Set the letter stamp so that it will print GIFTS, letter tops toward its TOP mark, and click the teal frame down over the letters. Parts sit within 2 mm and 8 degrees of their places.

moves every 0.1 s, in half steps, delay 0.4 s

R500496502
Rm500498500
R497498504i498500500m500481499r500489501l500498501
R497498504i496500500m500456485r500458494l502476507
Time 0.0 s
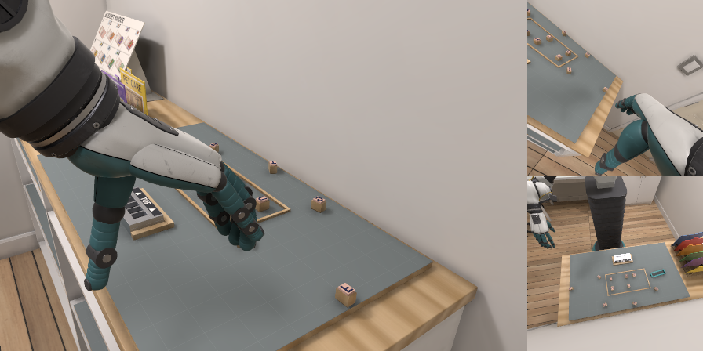C526 R482550323500600500581500559096t515488623i521606624m504606625r487607622l472604602e414532251

Ri495500500m502446462r502437467l506446496
Rm502461457r503451448l507440468
Ri498500500m502484470l505463455
Rl501490466
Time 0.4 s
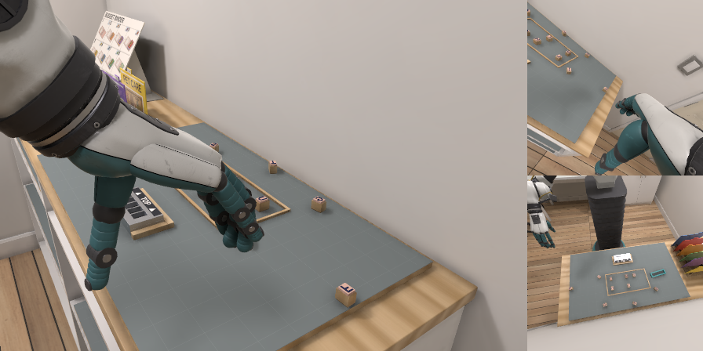C526 R481550323500600500581500559096t515488623i520606624m504593625r487598623l472602604e414532251

Rm500499494
Rm500500496r500500498l500502495
R499490504m500500497r500501496l501501497
R499478504r500501496e500478498
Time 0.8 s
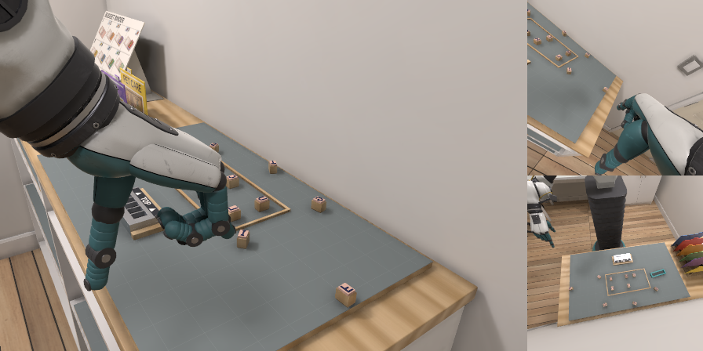C526 R481550323500600500581500559072t515488623i516605624m506544579r490539572l479537569e414532251

R497462504r500500498l500500499e498464498
R498454502r500500499e496456499
R498468502e496466499
R500486502
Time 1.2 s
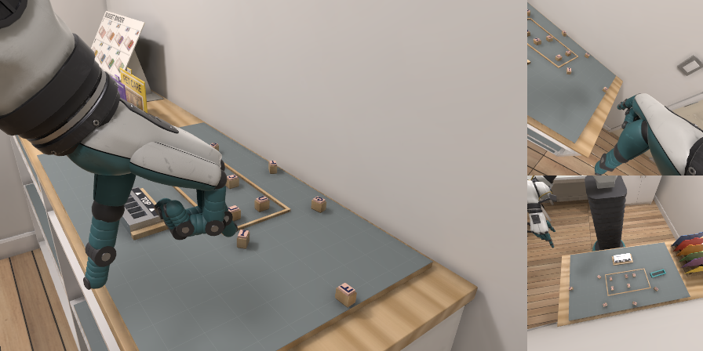C526 R482549323500600500581500559072t515488623i515606624m506544575r490540568l479539560e414532251

hold
hold
hold
hold
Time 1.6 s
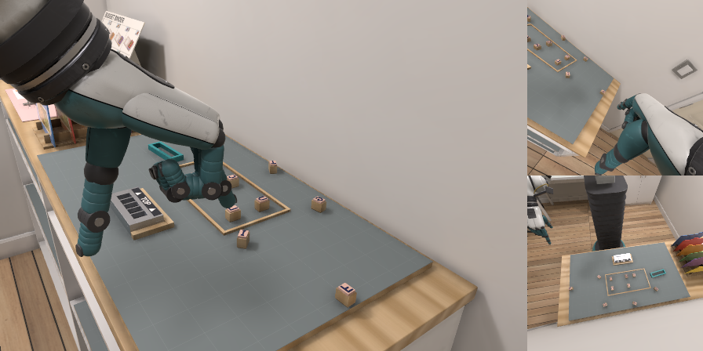C526 R481541323500600500581500559072t515488623i515606624m506544574r490540566l479539560e414525252

R497494504
B501500502
B504501510
B508503523
B513505537
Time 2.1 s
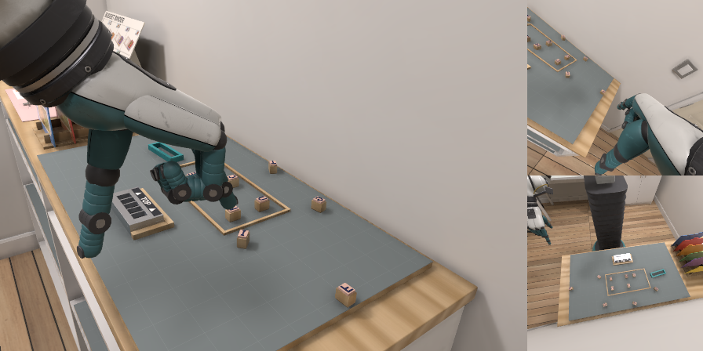C526 R482542323500600500581500559072t515488623i515606624m506544574r490540566l479539560e414525252

B517507548
B520509558
B523510566
B525511573
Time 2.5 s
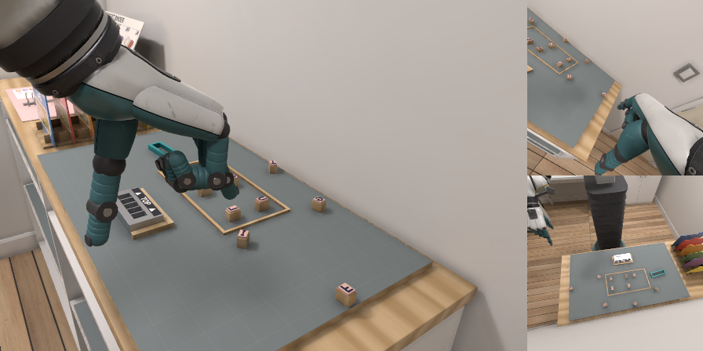C526 R482541328500600500579500561072t515488623i515606624m506544574r490540566l479539560e418525256

B526512576
B527513579
B527512579
B526511576
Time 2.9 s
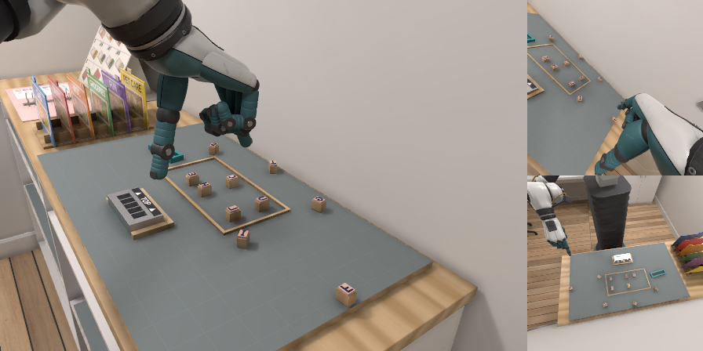C526 R486542361500600500568500573072t515488623i515606624m506544574r490540566l479539560e434525279

B525511571
B522510564
B519508554
B515506543
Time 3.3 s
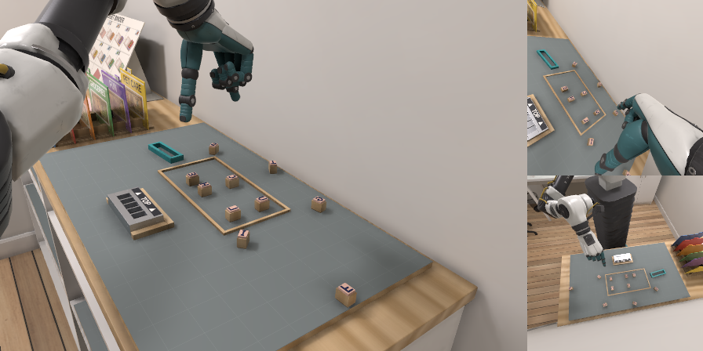C526 R482542406500600500550500587072t515488623i515606624m506544574r490540566l479539560e449525313

B511504531
B506502519
hold
hold
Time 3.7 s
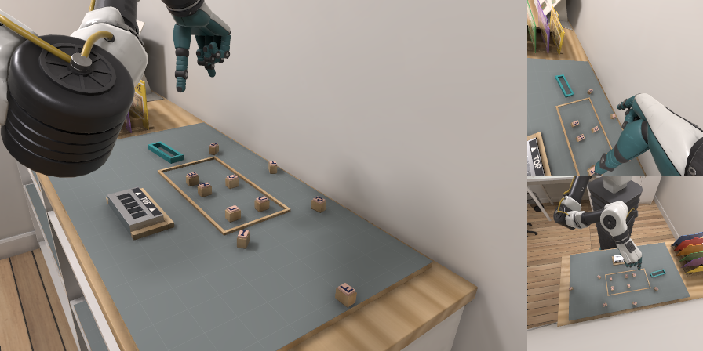C526 R471542442500600500533500595072t515488623i515606624m506544574r490540566l479539560e456525344

hold
hold
hold
hold
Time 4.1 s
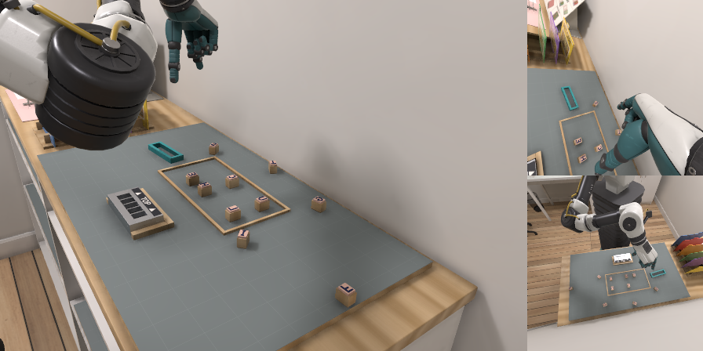C526 R466542453500600500526500596072t515488623i515606624m506544574r490540566l479539560e458524355

hold
hold
hold
R519516509505518507500t500509502i500492502
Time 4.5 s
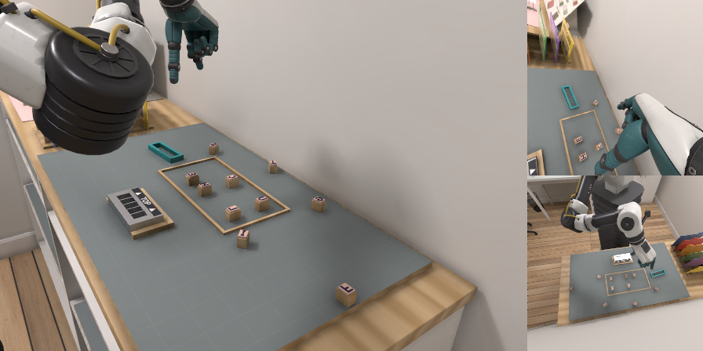C526 R466542452500600500527500596072t515488623i515606624m506544574r490540566l479539560e457525355

R545538520508536515500t500512501i500489501
R572562529512556522500t500513501i500487501
R588576533518568525500t500511500i500488500
R594588530520572524500t500511500i500488500
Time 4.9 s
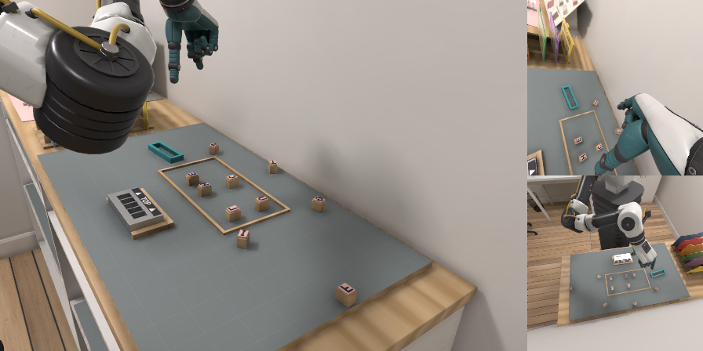C526 R466542452500600500527500596071t515488623i515605624m506544574r490540566l479539560e457525355

R593590528521572522500t500511500i500488500
R585590525521570518500t500510500i500488500
R575588523520566512500t500510500i500488500
R567590522517562507500t500509500i500493500
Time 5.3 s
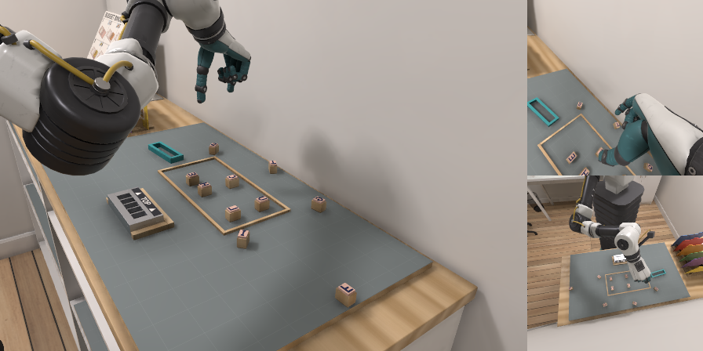C526 R481555459486598514563499577046t515504625i515588626m506544574r490540566l479539560e452533358

R557588522513556504500t500509500i500495500
R539574519510544502500t500503499i500494499
R522554514506530499500t501518495i502478494m500500498r500500498l500500498
R509528508504516499500t500507498i500493498m500500499r500500499l500500499
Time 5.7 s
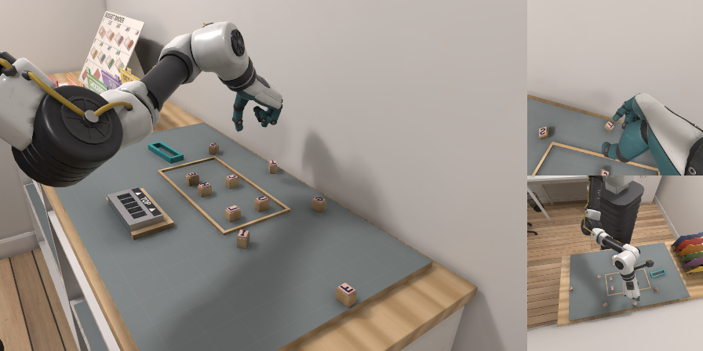C526 R499574464485593534592500539026t515517625i515573626m506544574r490540566l479539560e443542367

Rt501519495i502485495m500500498r500500498l500500498
R498496498500502498500t499492502i498512503m500500501r500500501l500500501
Rt499490503
Rm500500502
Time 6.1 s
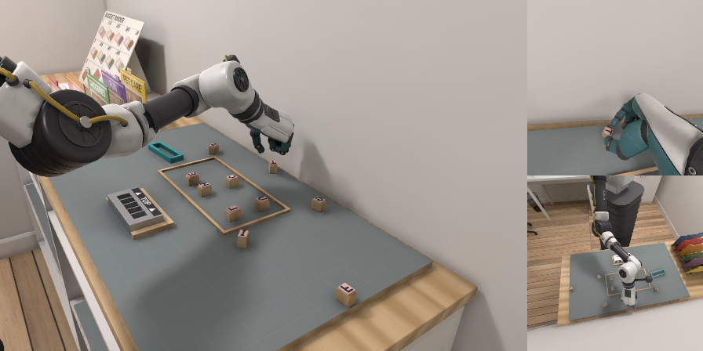C526 R507589468494590543599501513004t516531622i516557622m506544573r490540565l478539559e435546379

R500500502
R503508505
R505514507
R505516507
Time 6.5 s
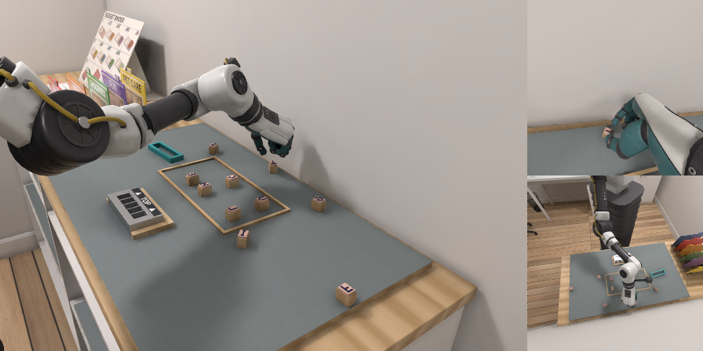C526 R507589468495590543599500512012t515527624i515566625m506544574r490540566l478539559e434547380

R503510505
hold
hold
hold
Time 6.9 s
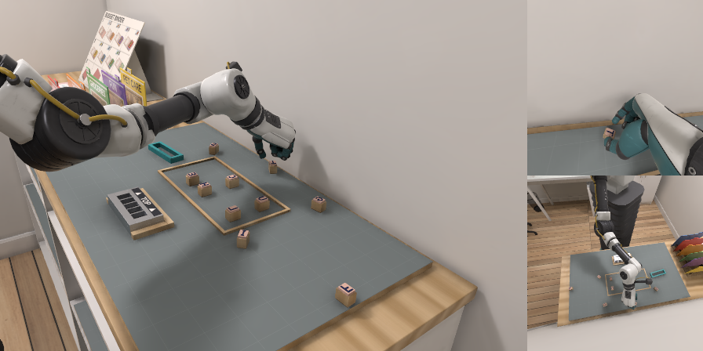C526 R508592470495590543599500512016t515525624i515568625m506544575r490540566l478539559e434546383

hold
hold
R496494497
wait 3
R498504498
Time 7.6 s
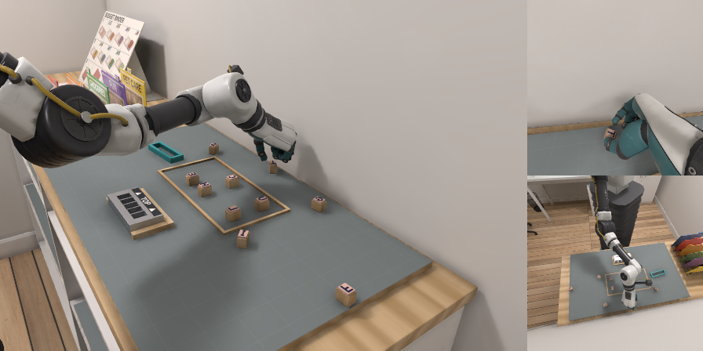C526 R508593470495590543599500512016t515525624i515568625m506544575r490540566l478539559e433546384

R498514498
R498520498
R498520500
R496512499
R496502499
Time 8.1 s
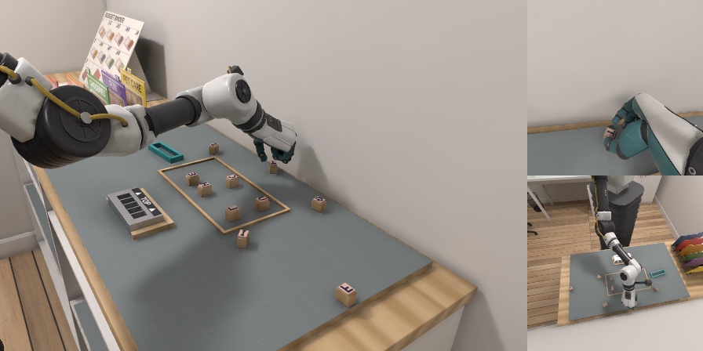C526 R508594470495590543599500512016t515525624i515568625m506544575r490540566l478539559e433546384

hold
hold
Rt500506500i500496500
hold
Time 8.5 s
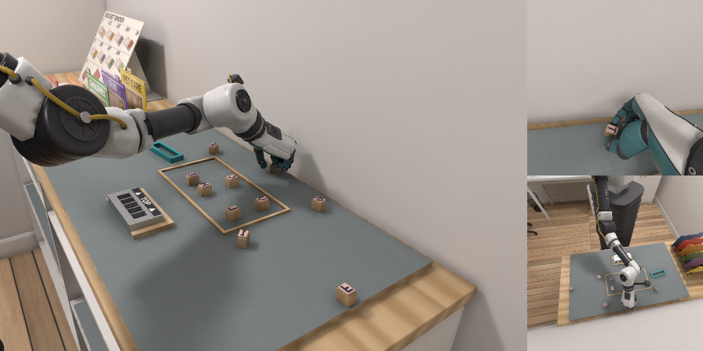C526 R508598470495590543599500512016t515525624i515568625m506544575r490540566l478539559e432546385

Rt500506500i500496500
Rt500505500i500496500
Rt500505500i500496500
Rt500505500i500496500
Rt500503499
Rt501510496i502490496m500500498r500500498l501500498
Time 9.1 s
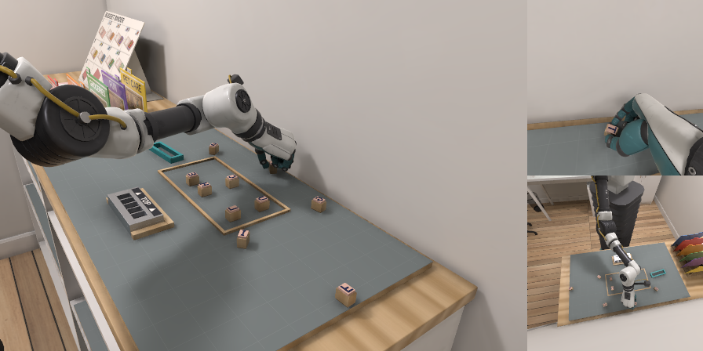C526 R508598470495590543599500512009t515530624i515564625m506544574r490540566l478539559e432546385

Rt502517493i503483493m500500497r500500497
Rt502519493i503482493m500500497r500500497l501500497
R498488500m500500497r500500497
R498474498m500500497r500500497l501500498
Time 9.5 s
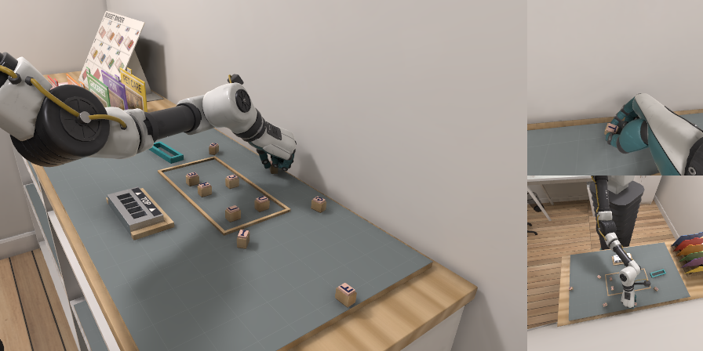C526 R508598470495590543599500512004t515534625i515562626m506544574r490540566l478539559e432546385

R494456497498494498500m500500497r500500497l500500498
R487438494496488497500m500500497r500500497l500500498
R476432488493476495500
R463438481491462490500m500500497r500501497l500501498
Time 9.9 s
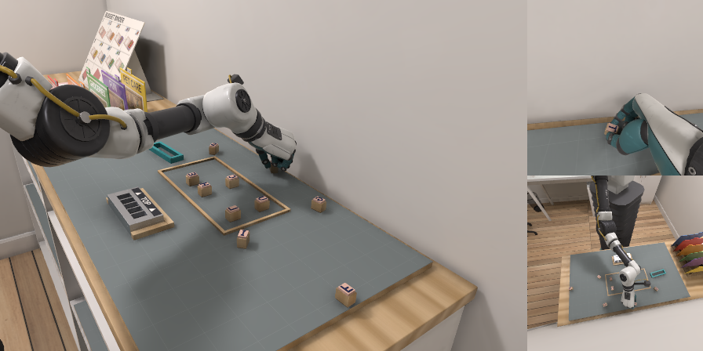C526 R508597470495590543599500512003t515535624i516560625m506544571r490540563l479539556e432546385

R447454477488446488500
R436474471486436487500m500500497l500501498
R425490465484426489500m500500497r499501499
R413496461485420491500
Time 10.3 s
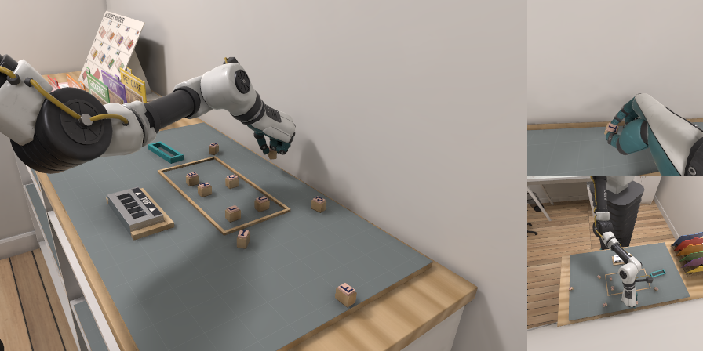C526 R506587469493591540598498520003t515535624i516560625m506544567r491540559l479539554e435546380

R404496455487414494500
R397496450486412500500m500501499r500502499l500501499
R394498445487412504500
R392498441488414510500
